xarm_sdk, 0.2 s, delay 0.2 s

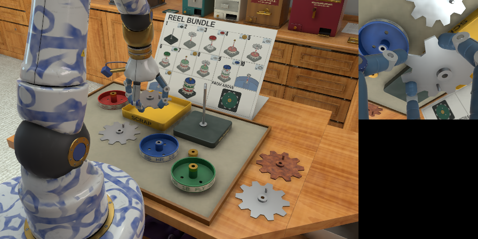R 428 142 123, 7 3 -100, 93 36 8, 58, tips 0 -24 142, 42 11 145, -42 11 145. Base. Camera -165 -411 572, 69 50 -53, 59 -80 1
arm.set_servo_cartesian([428.0, 142.4, 123.4, 175.6, 0.0, 111.3])
arm.set_gripper_position(346)
arm.move_thumb(0.0, -24.2, 141.6)
arm.move_index(41.9, 11.0, 145.3)
arm.move_middle(-41.8, 10.9, 145.3)
base.move(0.0, 0.0, 0.0)

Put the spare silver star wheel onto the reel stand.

arm.set_servo_cartesian([463.5, 96.4, 171.2, 174.6, 0.1, 127.4])
arm.set_gripper_position(258)
arm.move_thumb(0.0, -20.1, 140.1)
arm.move_index(1.9, 2.9, 131.2)
arm.move_middle(-1.8, 2.8, 131.3)
